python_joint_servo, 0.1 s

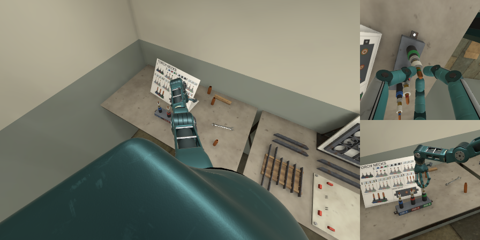R joints -55 51 39 -18 -74 -131, 395 453 156, -27 -4 -96, -95 -15 28, 15, tips 0 -16 152, 14 8 152, -14 8 152. Torso joints 837. Base. Camera 75 53 867, 34 40 -85, 76 -65 0
arm.servo_j([-0.968, 0.889, 0.681, -0.309, -1.286, -2.286])
arm.gripper.move(0.015)
arm.move_thumb(0.000, -0.016, 0.152)
arm.move_index(0.014, 0.008, 0.152)
arm.move_middle(-0.014, 0.008, 0.152)
torso.move(0.837)
base.move(0.000, 0.000, 0.000)

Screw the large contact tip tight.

arm.servo_j([-0.964, 0.876, 0.708, -0.157, -1.189, -2.739])
arm.gripper.move(0.008)
arm.move_thumb(0.000, -0.012, 0.152)
arm.move_index(0.010, 0.006, 0.152)
arm.move_middle(-0.011, 0.006, 0.152)
